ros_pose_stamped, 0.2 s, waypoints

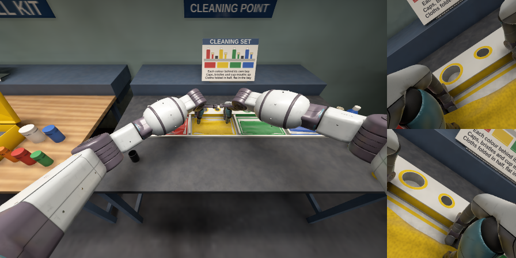R 878 -219 30, -3 0 -100, 100 -1 -3, 12, tips 21 41 154, 30 74 155, 6 73 154. L 874 -34 29, -3 0 -100, -100 0 3, 14, tips 21 -41 153, 30 -75 155, 6 -75 154. Base. Head 0 46. Camera 201 0 634, 70 0 -72, 0 -100 0
right_pose: {position: {x: 0.8784, y: -0.2189, z: 0.0299}, orientation: {x: -0.710, y: -0.704, z: 0.010, w: 0.009}}
right_gripper: {position: 0.0123}
right_thumb: {thumb_x: 0.0213, thumb_y: 0.0411, thumb_z: 0.1538}
right_index: {index_x: 0.0300, index_y: 0.0744, index_z: 0.1546}
right_middle: {middle_x: 0.0057, middle_y: 0.0731, middle_z: 0.1539}
left_pose: {position: {x: 0.8743, y: -0.0336, z: 0.0291}, orientation: {x: 0.705, y: -0.709, z: -0.009, w: 0.012}}
left_gripper: {position: 0.0135}
left_thumb: {thumb_x: 0.0211, thumb_y: -0.0411, thumb_z: 0.1532}
left_index: {index_x: 0.0299, index_y: -0.0750, index_z: 0.1545}
left_middle: {middle_x: 0.0061, middle_y: -0.0750, middle_z: 0.1543}
base: {forward: 0.0000, left: 0.0000, turn_left: 0.000}
head: {pan: -0.001, tilt: 0.799}

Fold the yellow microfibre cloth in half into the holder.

right_pose: {position: {x: 0.8784, y: -0.2188, z: 0.0310}, orientation: {x: -0.709, y: -0.705, z: 0.011, w: 0.010}}
right_gripper: {position: 0.0175}
right_thumb: {thumb_x: 0.0213, thumb_y: 0.0401, thumb_z: 0.1528}
right_index: {index_x: 0.0300, index_y: 0.0770, index_z: 0.1546}
right_middle: {middle_x: 0.0057, middle_y: 0.0791, middle_z: 0.1550}
left_pose: {position: {x: 0.8733, y: -0.0336, z: 0.0301}, orientation: {x: 0.705, y: -0.709, z: -0.009, w: 0.012}}
left_gripper: {position: 0.0178}
left_thumb: {thumb_x: 0.0211, thumb_y: -0.0381, thumb_z: 0.1532}
left_index: {index_x: 0.0299, index_y: -0.0767, index_z: 0.1545}
left_middle: {middle_x: 0.0061, middle_y: -0.0768, middle_z: 0.1545}
base: {forward: 0.0000, left: 0.0001, turn_left: 0.000}
head: {pan: 0.001, tilt: 0.799}
